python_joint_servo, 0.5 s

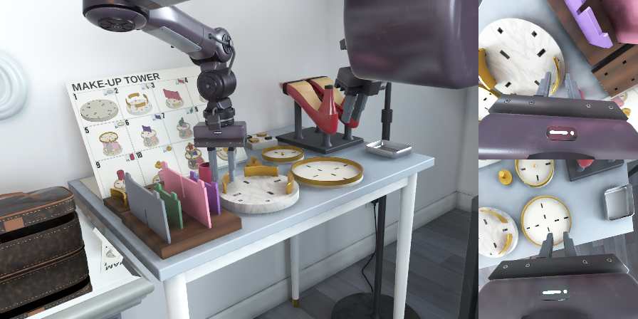R joints 95 46 -107 134 -78 -27 2, 386 -157 152, 34 -3 -94, -9 -100 0, 20. L joints 82 34 -105 92 -70 -7 107, 473 150 51, 0 0 -100, 64 76 0, 28. Torso joints 734. Base. Camera -330 567 389, 82 -47 -32, -51 -86 -6
right.servo_j([1.654, 0.802, -1.871, 2.337, -1.367, -0.474, 0.031])
right.gripper.move(0.020)
left.servo_j([1.434, 0.594, -1.840, 1.604, -1.230, -0.129, 1.876])
left.gripper.move(0.028)
torso.move(0.734)
base.move(0.000, 0.000, 0.000)

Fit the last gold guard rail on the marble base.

right.servo_j([1.647, 0.801, -1.875, 2.331, -1.361, -0.482, 0.026])
left.servo_j([1.628, 0.760, -1.924, 1.590, -1.256, 0.031, 2.011])
torso.move(0.737)
